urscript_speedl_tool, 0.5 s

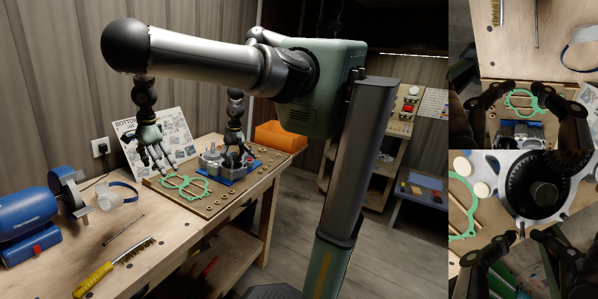R 59 498 1012, 1 100 1, 91 -1 42, 18, tips 0 -19 145, 23 102 129, 0 17 147, -23 102 129. L -234 401 765, 0 100 0, -79 0 61, 21, tips 0 20 145, 23 -101 131, 0 -18 146, -23 -102 129. Base. Camera 632, 2 40 92, 100 -4 0

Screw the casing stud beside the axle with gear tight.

speedl(in_tool([0.001, -0.001, 0.001, 0.00, 0.00, -1.97]), a=5) # right
rq_move(218) # right
set_thumb([0.000, 0.000, 0.000]) # right
set_index([0.000, 0.000, 0.000]) # right
set_middle([0.000, 0.000, 0.000]) # right
set_ring([0.000, 0.000, 0.000]) # right
speedl(in_tool([0.000, 0.000, 0.000, 0.00, 0.00, 0.00]), a=5) # left
rq_move(212) # left
set_thumb([0.000, 0.000, 0.000]) # left
set_index([0.000, 0.000, 0.000]) # left
set_middle([0.000, 0.000, 0.000]) # left
set_ring([0.000, 0.000, 0.000]) # left
set_base([0.000, 0.000, 0.000])
